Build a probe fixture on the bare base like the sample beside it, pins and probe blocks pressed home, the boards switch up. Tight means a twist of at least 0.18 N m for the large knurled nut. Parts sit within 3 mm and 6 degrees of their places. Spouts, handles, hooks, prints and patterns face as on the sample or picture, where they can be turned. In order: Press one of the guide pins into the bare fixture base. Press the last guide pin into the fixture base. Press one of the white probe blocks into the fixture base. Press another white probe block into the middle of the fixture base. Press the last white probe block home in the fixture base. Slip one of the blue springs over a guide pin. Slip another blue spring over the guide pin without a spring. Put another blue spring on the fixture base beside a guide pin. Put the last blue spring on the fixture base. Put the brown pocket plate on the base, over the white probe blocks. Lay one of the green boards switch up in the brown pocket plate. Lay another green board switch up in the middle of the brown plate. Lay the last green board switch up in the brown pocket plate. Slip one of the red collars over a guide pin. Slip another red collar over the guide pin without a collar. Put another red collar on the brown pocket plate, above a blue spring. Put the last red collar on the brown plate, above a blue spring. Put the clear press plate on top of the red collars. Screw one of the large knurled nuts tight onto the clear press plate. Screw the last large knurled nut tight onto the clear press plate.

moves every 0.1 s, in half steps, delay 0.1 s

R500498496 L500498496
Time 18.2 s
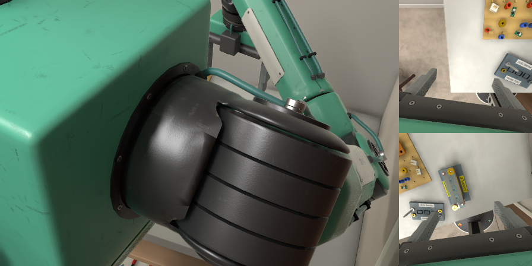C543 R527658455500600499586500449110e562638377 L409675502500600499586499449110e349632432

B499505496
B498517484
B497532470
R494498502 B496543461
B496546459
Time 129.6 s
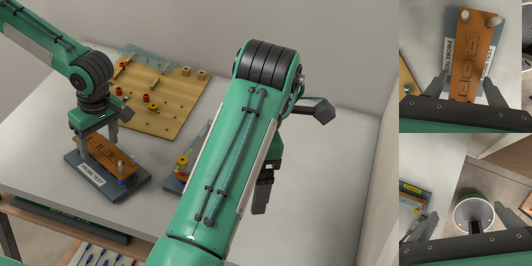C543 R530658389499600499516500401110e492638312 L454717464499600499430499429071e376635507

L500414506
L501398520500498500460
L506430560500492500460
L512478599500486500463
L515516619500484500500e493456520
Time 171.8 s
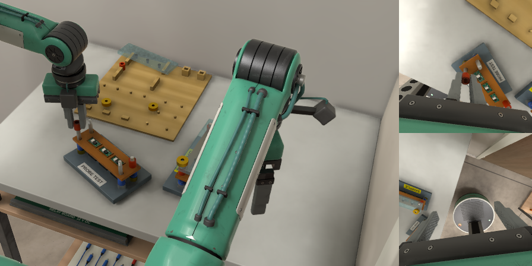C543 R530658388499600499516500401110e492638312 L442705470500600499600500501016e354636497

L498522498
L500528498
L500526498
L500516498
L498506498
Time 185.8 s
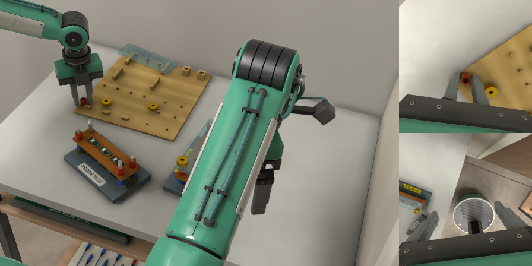C543 R530658388499600499516500401110e492638312 L435726516500600499592501539024e352634498

L500496498500500500495
hold
L498498498502500500495
L498498498
hold
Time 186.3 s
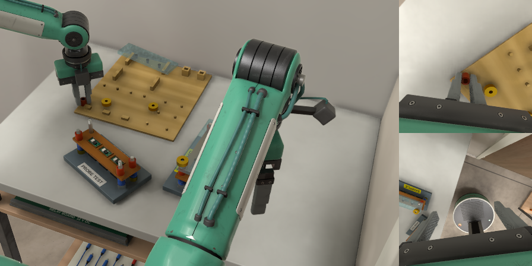C543 R530658389499600499516500401110e492638312 L436726516500600499592501539016e352634498

hold
hold
L498478498
L502456492500502500500
L510442463500510500500e495472518
L520440431500520500500
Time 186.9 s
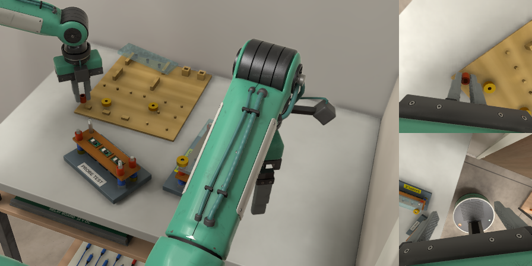C543 R530658389499600499516500401110e492638312 L436722515500600500592500538016e351632499

L527438410500524500500
L528440402498526500500
L530440400498526500500
L530444400498526500500
L528450406498526500500
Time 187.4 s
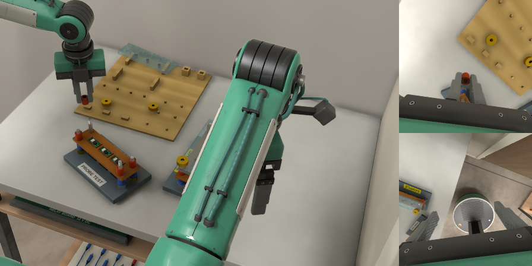C543 R530658388499600499516500401110e492638312 L442707496500600500598500520016e353629502

L523460418498524500500e539512510
L515490447500514500500e528514504
L505516478500506500500
L500518494
hold
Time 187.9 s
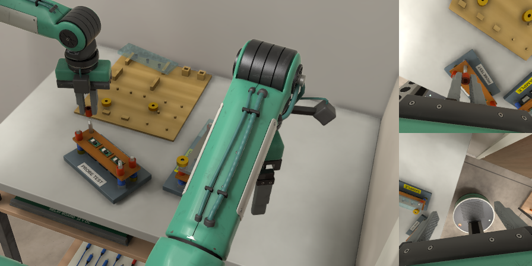C543 R530658388499600499516500401110e492638312 L448700476499600499600501501016e360632503

hold
hold
L498504496
L498510496
L498514496
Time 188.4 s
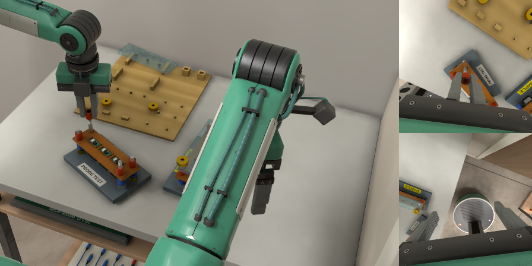C543 R530658388499600499516500401110e492638312 L448702476499600499600501501016e360633503

L498514498
L500516498
L500520500
L498526498
L498532498
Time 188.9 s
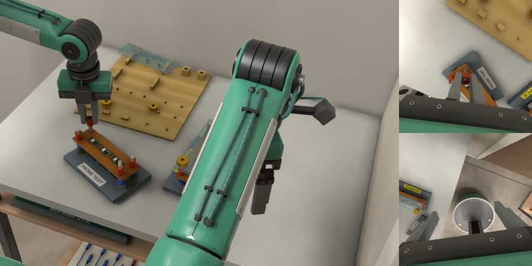C543 R530658388499600499516500401110e492638312 L448708476499600499600501501016e360635501

L498528498
L498518498
hold
hold
hold
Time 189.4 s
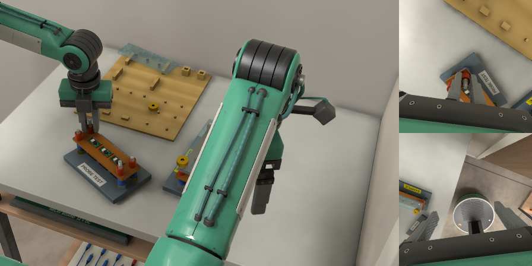C543 R530658388499600499516500401110e492638312 L448713476499600499600501501016e360637499

L500498498500500500510
L500498498500500500507
L498498498
hold
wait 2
L498474498
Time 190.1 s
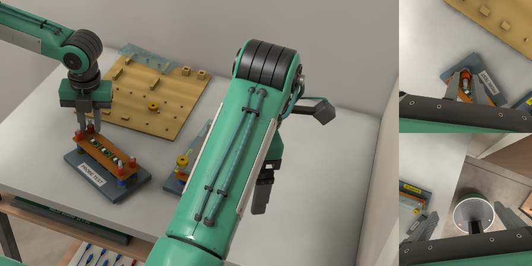C543 R530658389499600499516500401110e492638312 L448713476499600499600501501023e360637499

L500452500500502500540
L505450516502512500540
L512460533502524502534
L519478551502542504500
L524496565502558506500
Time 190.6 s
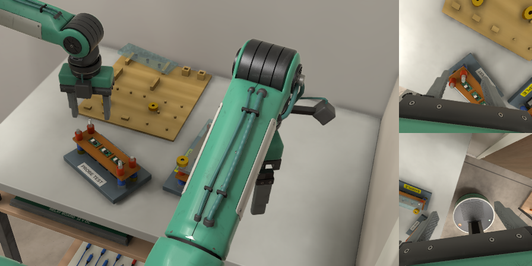C543 R529658388499600499516500401110e492638312 L449704480499600500600501491065e361632504

L529508578504566506500
L533510588504566506500
L534510592504566506500
L534510592504566504500
L534512592504566504500
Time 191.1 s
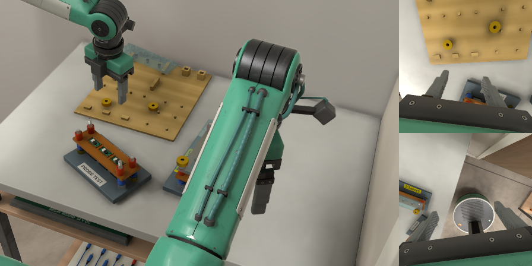C543 R530658389499600499516500401110e492638312 L457706499495600504582506443065e373621515

L536512594506566504500
L536510594506566504500
L538510594508568502500
L538510592508568500500
L535512590508566500500
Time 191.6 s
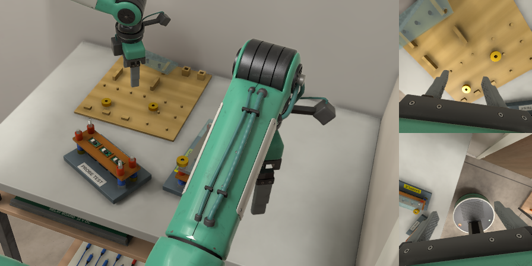C543 R530658389499600499516500401110e492638312 L468710527497599512528512405065e383619518

L535512588508566500500
L535510584508566500500
L531510576508566500500
L526512563508562500500
L521518545504544500500
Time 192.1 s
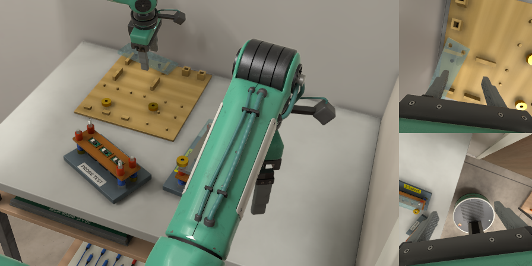C543 R530658389499600499516500401110e492638312 L478714551506598517468518407065e392621517

L514520531502524498500
L507512516502510498500
hold
L498496498
hold
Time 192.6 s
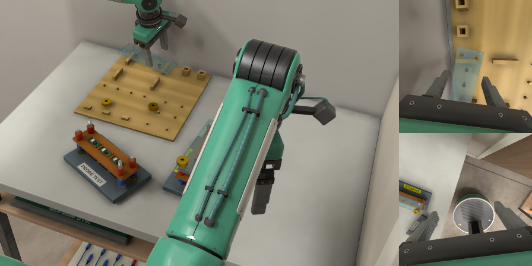C543 R530658389499600499516500401110e492638312 L482718559511598516448520417065e397625516

hold
hold
L502516502
L504534506
L502538502
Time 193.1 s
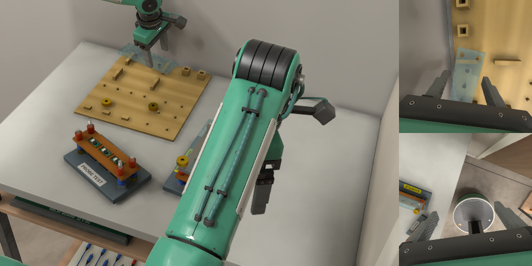C543 R529658388499600499516500401110e492638312 L482720560511598517448520417065e398625515

L498528500
L498512498
hold
hold
L498498498502500500460
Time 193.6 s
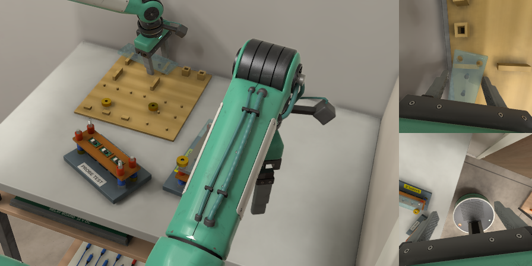C543 R530658389499600499516500401110e492638312 L482726560511598517448520417065e402630512

L498498498500500500460
L498498496500500500460
L498498496500500500490
L498498496500500500490
L498498498500500500490
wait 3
